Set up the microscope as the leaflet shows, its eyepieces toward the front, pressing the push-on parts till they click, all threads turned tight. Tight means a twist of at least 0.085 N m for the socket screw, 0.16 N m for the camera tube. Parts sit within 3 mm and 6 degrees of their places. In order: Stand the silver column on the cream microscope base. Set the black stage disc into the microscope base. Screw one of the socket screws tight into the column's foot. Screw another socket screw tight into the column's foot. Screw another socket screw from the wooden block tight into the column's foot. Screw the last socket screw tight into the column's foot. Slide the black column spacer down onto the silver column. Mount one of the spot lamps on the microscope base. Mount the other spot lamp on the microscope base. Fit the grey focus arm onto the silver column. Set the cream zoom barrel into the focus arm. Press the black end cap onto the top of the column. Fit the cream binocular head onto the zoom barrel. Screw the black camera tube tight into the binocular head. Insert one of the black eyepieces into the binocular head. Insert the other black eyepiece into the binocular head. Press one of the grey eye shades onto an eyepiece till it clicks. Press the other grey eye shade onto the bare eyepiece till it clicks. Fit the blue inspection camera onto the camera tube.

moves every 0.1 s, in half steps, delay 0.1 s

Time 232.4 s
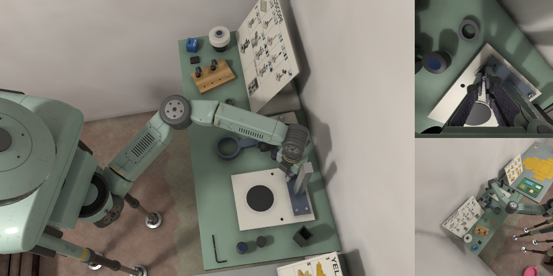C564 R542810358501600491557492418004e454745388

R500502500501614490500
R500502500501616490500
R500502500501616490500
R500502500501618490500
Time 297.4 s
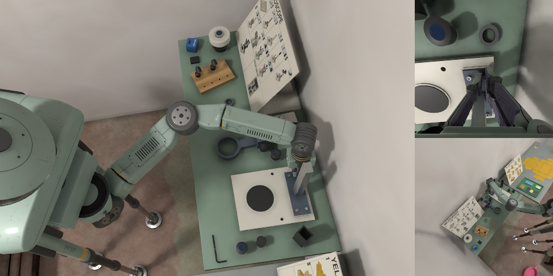C564 R550810359503600491599496486006e459746383

R499500502503604490500
R499500502503596490510
R500500500502562494500
R498500499501524498500
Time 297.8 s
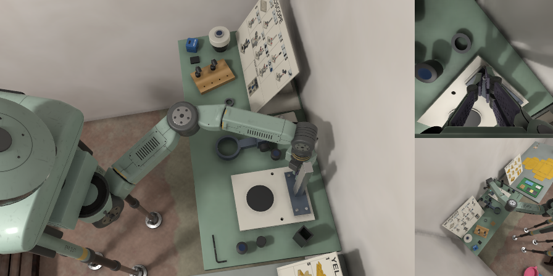C564 R550810359503600491571492430009e459748383

R500502500500504500500
hold
R500500500
hold
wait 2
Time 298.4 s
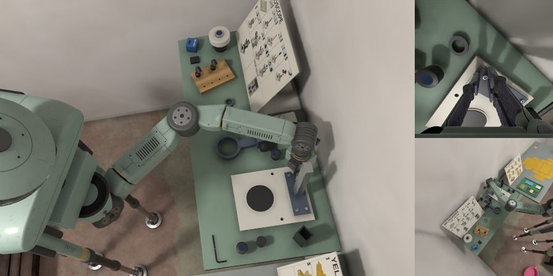C564 R550810359503600491570492429016e459748383

R501500498499460504500
R499500497498418508500
R499500497497396510500
R500500500497396510500
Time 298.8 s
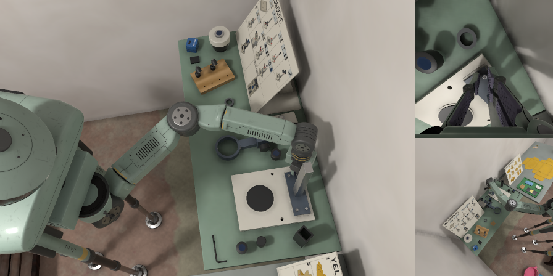C564 R549810359503600491595495468016e459746383

R501498498497396510500e501496498
R501500498498404508500
R501500498498436506500
hold
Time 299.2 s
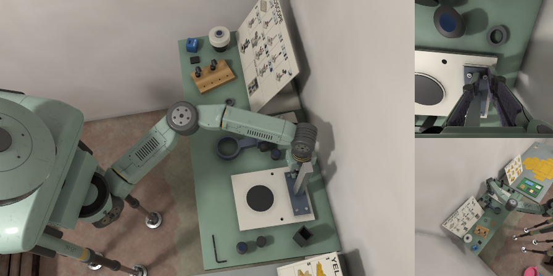C564 R550810358503600491595500532016e459745383

R500500500
R500500500500500500491
hold
R500500500
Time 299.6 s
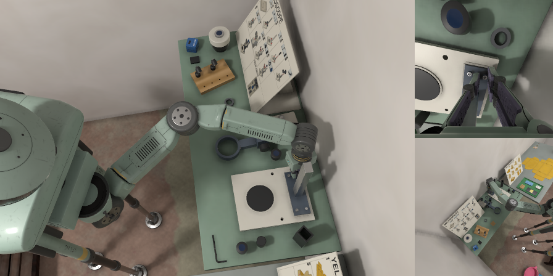C564 R550810359503600491595500532008e460745383

hold
hold
hold
R498500499500508500497
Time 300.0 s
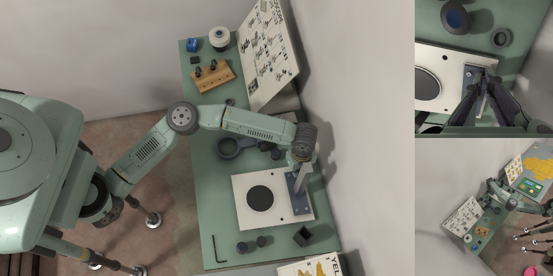C564 R550810359503600491595500532006e460745383

R498500499501542496500
R498500499502580494500
R498500499502600492500
R498500499503604490500
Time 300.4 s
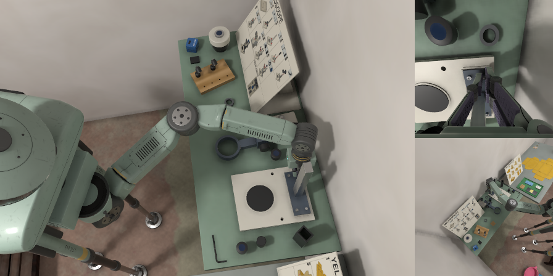C564 R550810359503600491599496488005e460747383

R497502501503608490500
R499502502502600492510
R498502499502564494500
R498502499501528498500
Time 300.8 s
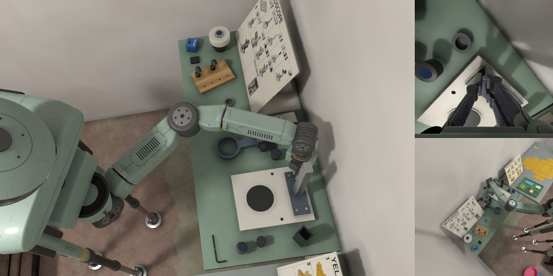C564 R550810359503600491571492430015e459749384

hold
hold
hold
R500498500499458504500
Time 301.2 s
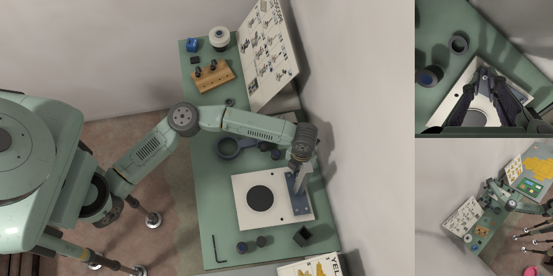C564 R550810359502600491570492429016e460749383

R500500500498418506500
R501500498498398508500
R501500498495398509500
R501500498495396509500
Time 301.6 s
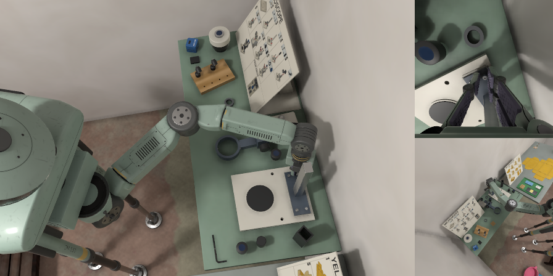C564 R550810359503600491599496485016e459747383

R501500498497404510500
R501498498498440506500
R500500500499474502500
R500500500
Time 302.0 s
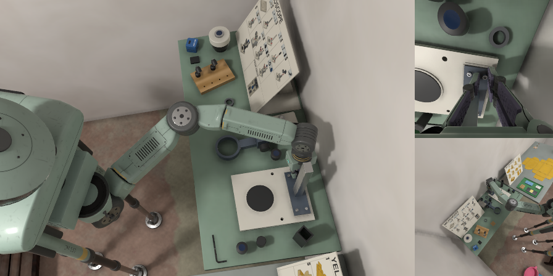C564 R550810359503600491595500531016e459745383

R500500500500500500491
hold
hold
hold
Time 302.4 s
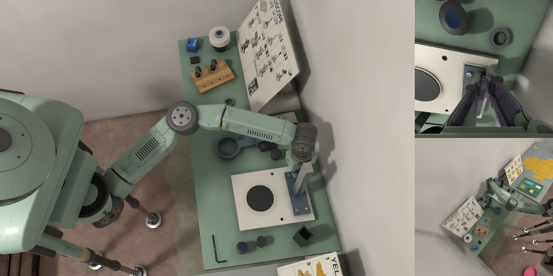C564 R550810359503600491595500531007e459745383

R498500499500508500500
R498500499501542496500
R498500499502578494497
R498500499502598492500
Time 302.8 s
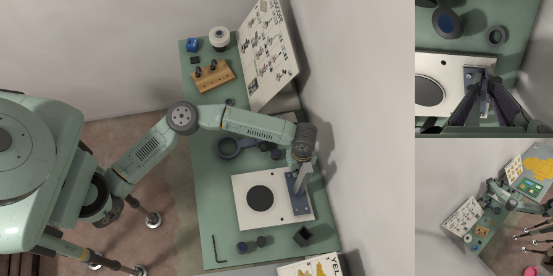C564 R550810359503600491600497495006e459746383

R497500501503602490500
R497500501503606490500
R499500502503598490510
R500500500502564494500
